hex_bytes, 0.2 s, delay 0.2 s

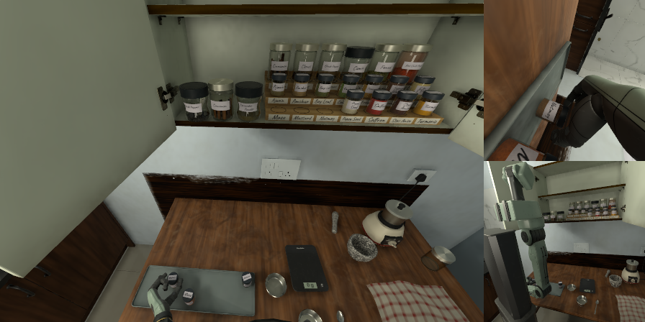R -324 939 311, 23 34 91, -97 -1 25, 40, tips 20 15 149, 19 97 150, 8 52 89, -13 49 80. Base. Head 24 38. Camera 1004, 0 62 79, 100 0 0

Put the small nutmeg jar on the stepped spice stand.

800800800800800800B357F38468008007C1800800800800800800800800800800800800
